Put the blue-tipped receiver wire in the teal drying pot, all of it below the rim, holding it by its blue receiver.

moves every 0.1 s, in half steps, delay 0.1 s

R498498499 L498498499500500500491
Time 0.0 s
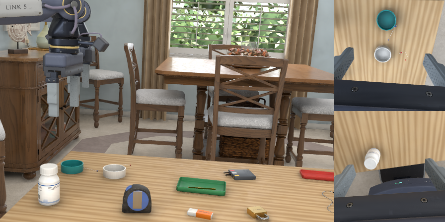C512 R446550479500600500487500401110e384499432 L436551561500600500514500599110e359493548

L498506499500488500500
L500520500500468500476
L502538504500446500500
L505552506500426500461
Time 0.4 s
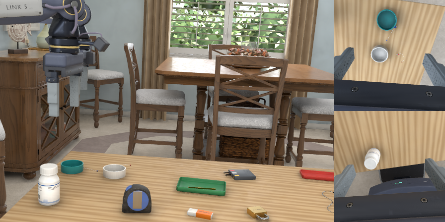C512 R446550479500600500487500401110e384499432 L436554561500600500499500600102e359493548

L505558506500414500500
L505558506501412498474
L504560508501410498500
L505558506500412500483
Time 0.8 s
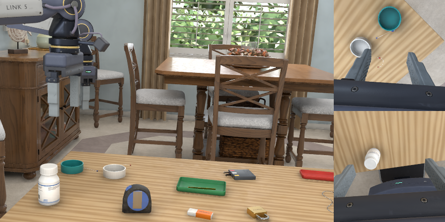C512 R446550479500600500487500401110e384499432 L438566563500600500442500581054e362493549

L505558506500412500500
L505558506501412498483
L505558506501412498500
L505560506500412500488
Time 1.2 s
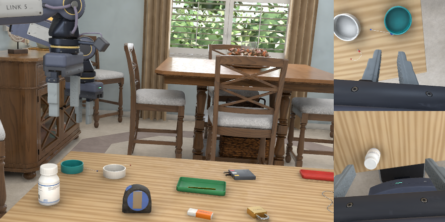C512 R446550479500600500487500401110e384499432 L439577564500600500408500538025e367494549

L507560507500412500500
L506560509501410498500
L505554506501416498500
L504550505501422498500
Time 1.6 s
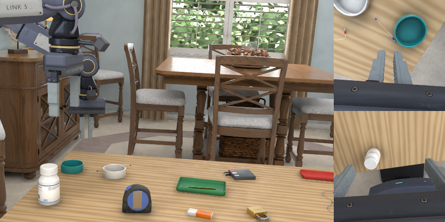C512 R446550479500600500487500401110e384499432 L441592566500600500405500467013e374495550

L503540502501436498500
L502530501498452499500
L499518502498472499500
L499506502501488498500
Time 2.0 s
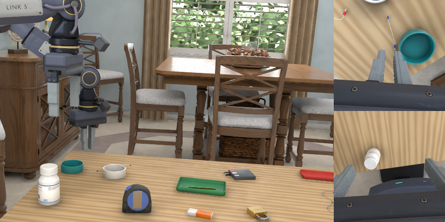C512 R446550479500600500487500401110e384499432 L442600567500600499427500432013e379497551

L498500499
hold
L498498499500500500500
hold
L498500499
L498510503
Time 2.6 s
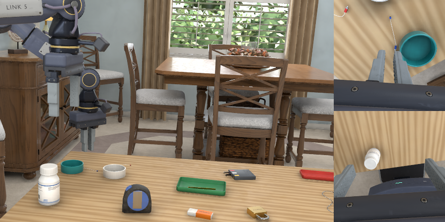C512 R446550479500600500487500401110e384499432 L442601567500600500429500430013e380497551

L496522505
L494534508
L493540507
L493538503
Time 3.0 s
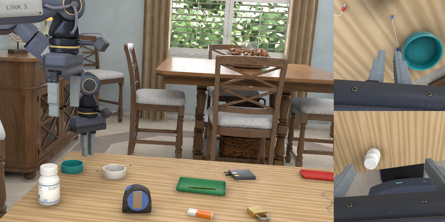C512 R446550479500600500487500401110e384499432 L442606569500600500429500430013e382498551

L494530498
L492518494
L490510490
L489502487
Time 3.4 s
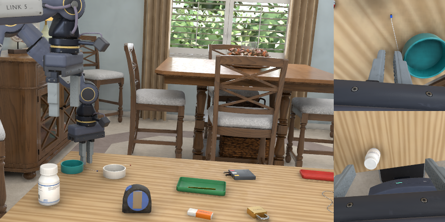C512 R446550479500600500487500401110e384499432 L441612569500600500429500430013e386500552

L490498490
L490498490
L491498491
L495498494
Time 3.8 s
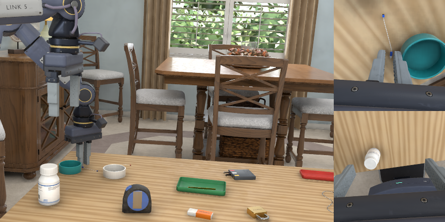C512 R446550479500600500487500401110e384499432 L439613567500600500429500430013e385499552

hold
L497498498
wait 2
L500502500
L500504500
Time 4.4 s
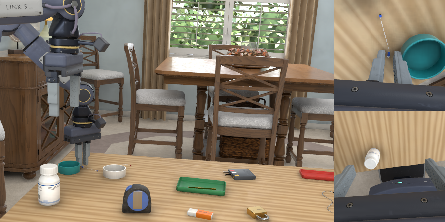C512 R446550479500600500487500401110e384499432 L438613566500600500429500430013e384499551

L500506500
L498506499
L498506499
L498506499
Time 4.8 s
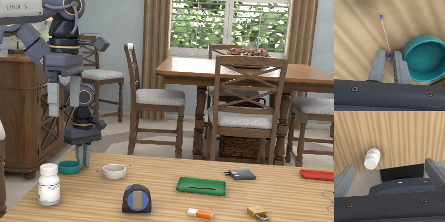C512 R446550479500600500487500401110e384499432 L439614566500600500429500430013e385500552

L498506499
L498506499
L498498499
hold
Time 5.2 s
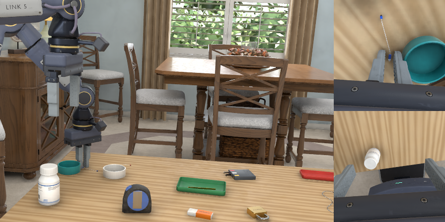C512 R446550479500600500487500401110e384499432 L439615566500600500429500430013e386500552

hold
hold
hold
hold
L498498499500500500497
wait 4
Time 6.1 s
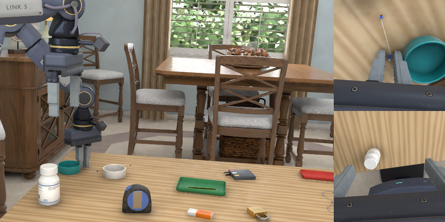C512 R446550479500600500487500401110e384499432 L439615566500600500429500430009e386500552

L498498499500500500497
hold
L498498499500500500497
hold
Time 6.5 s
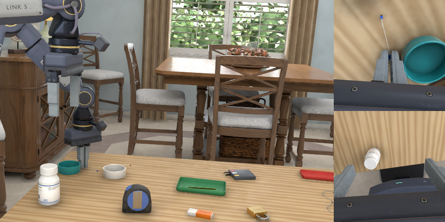C512 R446550479500600500487500401110e384499432 L439615566500600500429500430003e386500552

hold
L497498498500500500507
hold
hold
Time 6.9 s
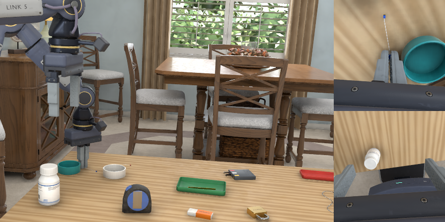C512 R446550479500600500487500401110e384499432 L439615566500600500429500430003e386500552

hold
hold
hold
L498498499501500498507
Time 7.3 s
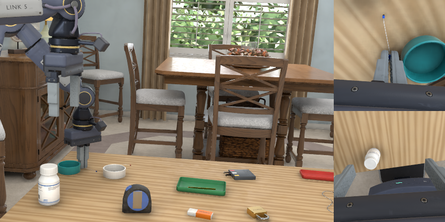C512 R446550479500600500487500401110e384499432 L438615566500600500429500430003e386500552

hold
hold
hold
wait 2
L497496498
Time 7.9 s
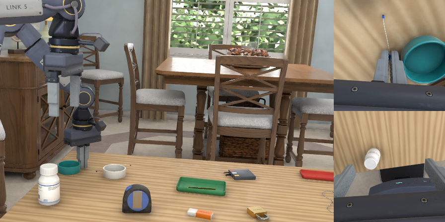C512 R446550479500600500487500401110e384499432 L438615566500600500429500430003e386500552

hold
hold
hold
L498482499
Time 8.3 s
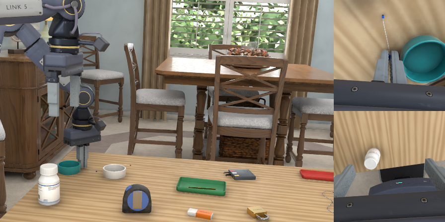C512 R446550479500600500487500401110e384499432 L438615566500600500429500430003e385500552

L498464499
L492448497
L485442494500500503500
L469450488504500508500
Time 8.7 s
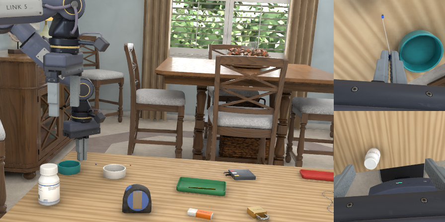C512 R446550479500600500487500401110e384499432 L437607566500600500429501430003e381498551

L451464482508500513500
L439482478512500518500
L439494478515500523500
L451504482516500526500
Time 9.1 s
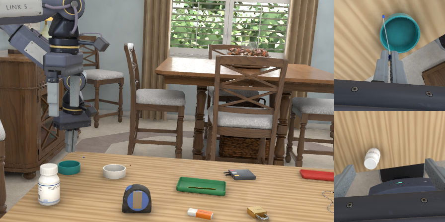C512 R446550479500600500487500401110e384499432 L428601563490599507429498430003e372495549

L467510488514500525500
L483508493508500516500
L495502496504500505500
hold
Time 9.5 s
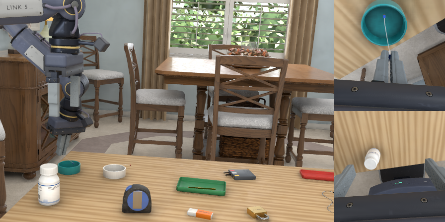C512 R446550479500600500487500401110e384499432 L422603561477596515429494430003e376495548

hold
hold
hold
hold
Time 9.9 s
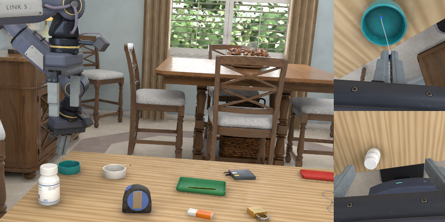C512 R446550479500600500487500401110e384499432 L422603561477596515429494429003e376495548

hold
hold
hold
hold
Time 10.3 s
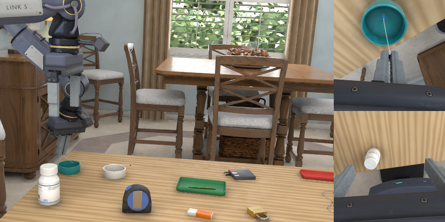C512 R446550479500600500487500401110e384499432 L422603561477596515429494429003e376495548

hold
hold
hold
hold
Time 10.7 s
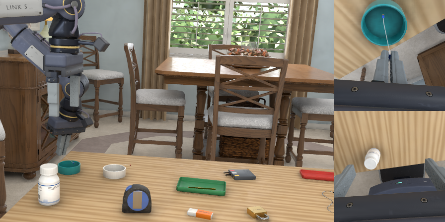C512 R446550479500600500487500401110e384499432 L422603561477596515429494429003e376495548

hold
hold
L498504499502500501500
L500508500502500504500
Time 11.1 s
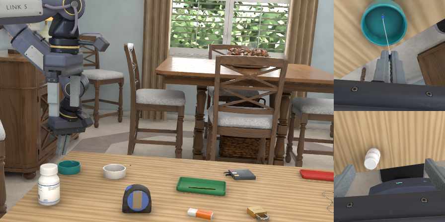C512 R446550479500600500487500401110e384499432 L422603561477596515429494429003e376495548

L503510500504500505500
L503508500
L501508498502500504500
L501510498502500504500
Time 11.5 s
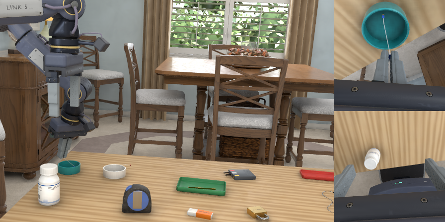C512 R446550479500600500487500401110e384499432 L423605561474595517430493429003e380496548

L501510498504500505500
L502508497
L501508496503500502500
L504506495
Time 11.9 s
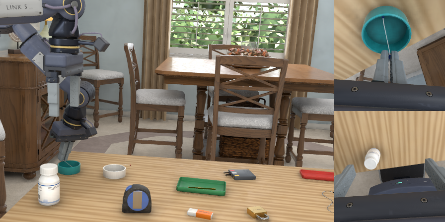C512 R446550479500600500487500401110e384499432 L423607561471594519430492429003e384497547

L505504494497498493500
L507500493491496486500
L506500495488496479500
L506500495486496475500
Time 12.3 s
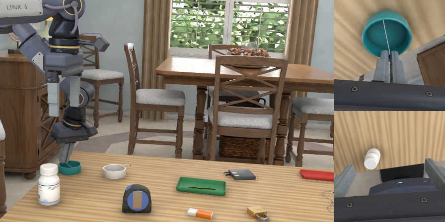C512 R446550479500600500487500401110e384499432 L425608560476596515431494428003e384497547

L506502492484494471500
L505504494484494471500
L504506495484498474500
L502508497483500476500
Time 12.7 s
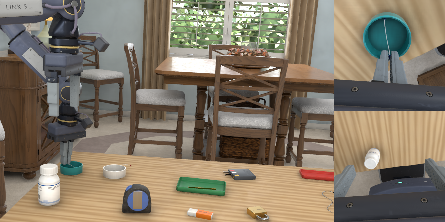C512 R446550479500600500487500401110e384499432 L426609559495600504433499426003e375495549

L498498499503500502500
hold
hold
hold
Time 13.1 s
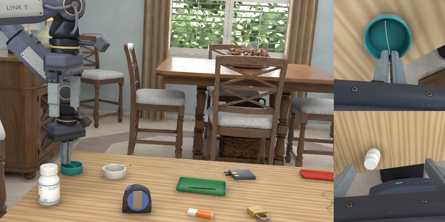C512 R446550479500600500487500401110e384500432 L427609558496600503433500426003e374495549

hold
hold
L496498499501500506500
L494496501506500512500
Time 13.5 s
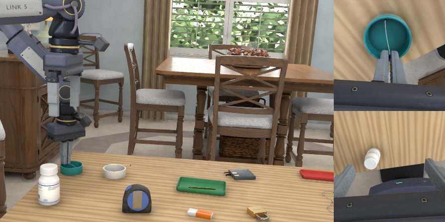C512 R446550479500600500487500401110e384499432 L426609559496600503433500426003e374495549

L494496501512500518500
L496496499514500522500
L496498499514500525500
L497500498514500522500
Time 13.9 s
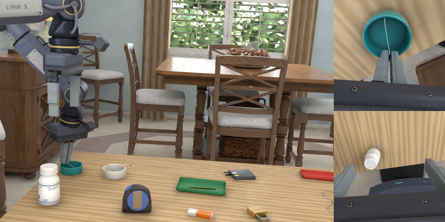C512 R446550479500600500487500401110e384499432 L426609559482598511433496426003e379496548

L497500498509500514500
L498498499
hold
hold
L498498499500500500510
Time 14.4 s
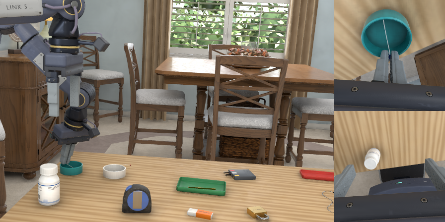C512 R446550479500600500487500401110e384499432 L425609559474595516433494426003e385498547

L498498499500500500506
hold
hold
L500500497
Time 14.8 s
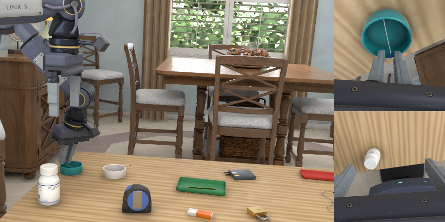C512 R446550479500600500487500401110e384499432 L425609559474595516433494426008e385498547

L501500496504494501500
L505502494509486504500
L507504493516482512500
L507504493518482516500
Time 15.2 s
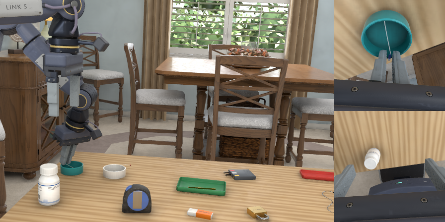C512 R446550479500600500487500401110e384499432 L426609558470594518438496421009e387498546

L504504495515490511500
hold
hold
L498496499
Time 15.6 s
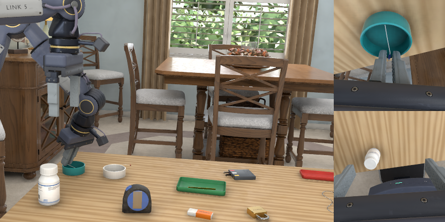C512 R446550479500600500487500401110e384499432 L427609558463590524443498418009e394500543

L500490497498498499500
L502490497496488499500
L505494496494480498500
L506502495499476494500
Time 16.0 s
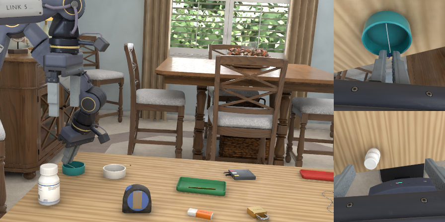C512 R446550479500600500487500401110e384500432 L428608557462590520448497415009e393500544

L506506495505478494500
L504504495
L501500498501496498500
hold
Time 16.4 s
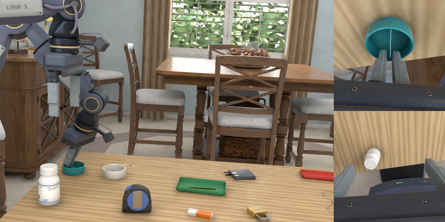C512 R446550479500600500487500401110e384499432 L429609557462591517458499409009e395501544

hold
L497502498
L497506498500500500497
L496504499
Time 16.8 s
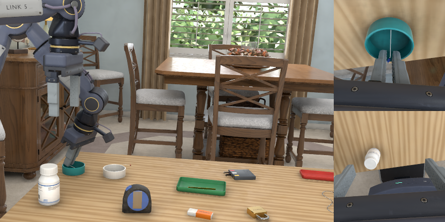C512 R446550479500600500487500401110e384499432 L429609557463591516459499409009e395501544

hold
hold
hold
hold
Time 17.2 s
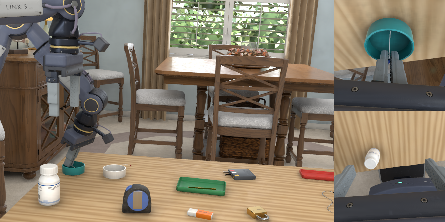C512 R446550479500600500487500401110e384499432 L429610557462591516459499409003e395501544

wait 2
L500498497
L502496497
L502494497497502493500
L502492497491502481500
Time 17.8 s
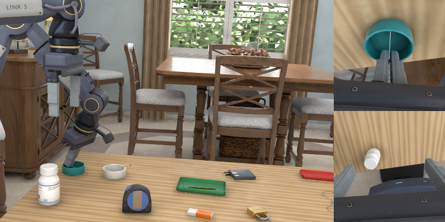C512 R446550479500600500487500401110e384499432 L429610557463591516459499409003e395501544

L500492497487500471500
L501492498486498465500
L501492498486500465500
L502494497484500464500
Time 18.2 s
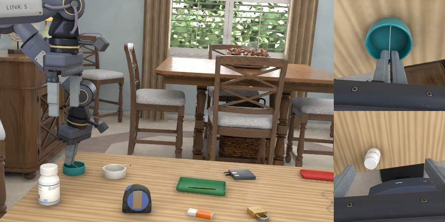C512 R446550479500600500487500401110e384499432 L430608556483598508458500409003e385497546

L501494496484500464500
L500492497484500464500
L502492497483500466500
L502494497483500466500
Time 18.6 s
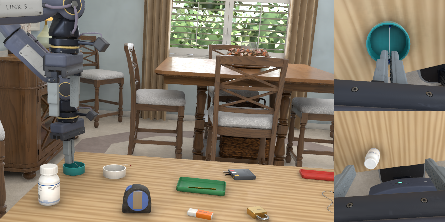C512 R446550479500600500487500401110e384499432 L430607556508600496458500409003e372494549

L501496498488500472500
hold
hold
hold
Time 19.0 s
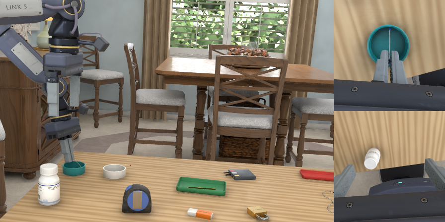C512 R446550479500600500487500401110e384499432 L431607556523597489458500409003e365493549

hold
hold
L498498499502500504500
L497500500507500517500
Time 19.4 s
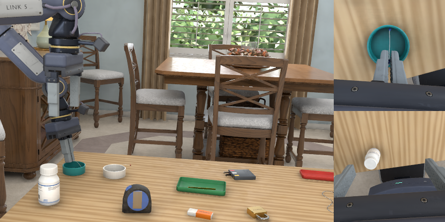C512 R446550479500600500487500401110e384499432 L431607556523597489458500409003e365493549

L496500499512500528500
L494500501515500533500
L493500503515500533500
L493500503515500533500
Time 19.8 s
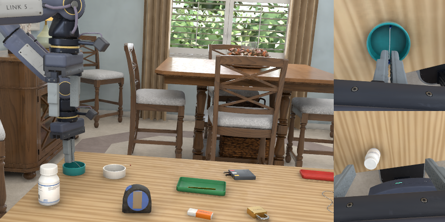C512 R446550479500600500487500401110e384499432 L430607556506600496458499409003e371494549

L494500501517500532500
L493502500517500532500
L493502500515500533500
L494504501514500535500
